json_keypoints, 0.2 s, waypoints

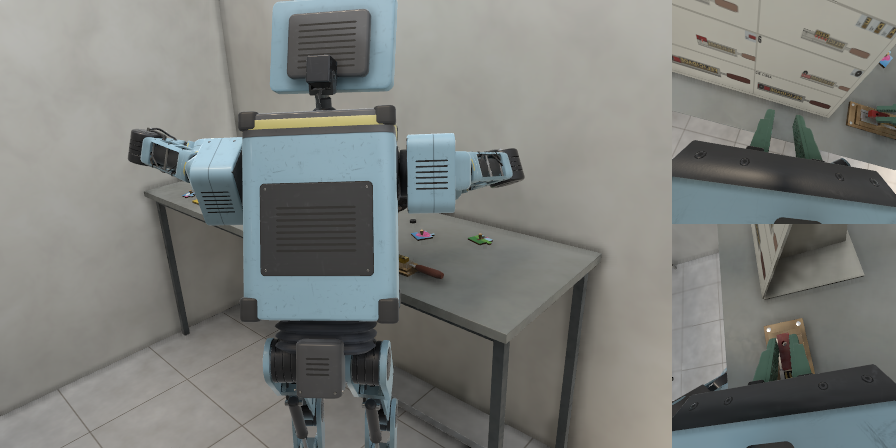R 362 -60 59, 38 47 -79, 78 -62 1, 16. L 435 186 147, 50 -35 -79, -56 -83 1, 27. Base. Camera -1142 -196 701, 92 14 -36, 12 -99 -6
{"right": {"points": [316.6, -117.2, 154.0, 347.9, -49.1, 58.5, 376.4, -71.6, 58.7]}, "left": {"points": [374.6, 228.6, 241.7, 421.8, 167.0, 147.3, 448.4, 205.8, 146.9]}, "base": [0.0, 0.0, 0.000]}

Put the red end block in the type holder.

{"right": {"points": [316.7, -117.1, 149.4, 351.0, -51.4, 54.0, 373.5, -69.1, 54.2]}, "left": {"points": [374.6, 228.6, 242.2, 421.9, 166.9, 147.8, 448.4, 205.8, 147.4]}, "base": [-0.1, 0.1, 0.000]}
